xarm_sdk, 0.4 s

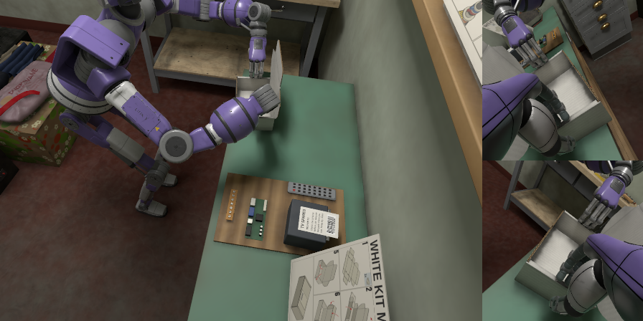R 518 -41 844, 0 2 -100, -19 98 2, 25, tips 15 26 124, 21 66 124, 4 67 125, -12 68 122. L 472 207 844, 1 -3 -100, -19 98 -3, 24, tips 15 -26 125, 21 -65 125, 4 -66 125, -12 -68 121. Base. Camera 572 -832 1674, -6 58 -81, 98 18 5
right.set_servo_cartesian([518.0, -41.4, 844.0, 178.9, 0.4, -169.1])
right.set_gripper_position(218)
right.move_thumb(15.0, 26.5, 124.5)
right.move_index(20.9, 65.5, 124.4)
right.move_middle(4.0, 66.5, 124.6)
right.move_ring(-12.2, 67.7, 121.9)
left.set_servo_cartesian([471.8, 206.9, 843.9, -178.3, 0.4, -169.0])
left.set_gripper_position(215)
left.move_thumb(14.6, -26.0, 124.6)
left.move_index(21.0, -64.5, 124.7)
left.move_middle(4.2, -66.0, 124.8)
left.move_ring(-12.5, -67.7, 121.4)
base.move(0.0, 0.0, 0.0)

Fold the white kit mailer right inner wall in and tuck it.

right.set_servo_cartesian([518.8, -45.6, 858.9, 180.0, 0.0, -170.3])
right.set_gripper_position(45)
right.move_thumb(16.6, 45.9, 118.9)
right.move_index(20.8, 58.2, 122.7)
right.move_middle(4.0, 61.7, 123.4)
right.move_ring(-12.2, 65.7, 121.9)
left.set_servo_cartesian([473.1, 204.8, 851.6, -179.7, -0.3, -167.5])
left.set_gripper_position(260)
left.move_thumb(14.7, -26.2, 124.4)
left.move_index(21.0, -71.6, 127.1)
left.move_middle(3.2, -69.2, 126.0)
left.move_ring(-12.5, -68.1, 121.5)
base.move(-0.1, 0.1, 0.0)
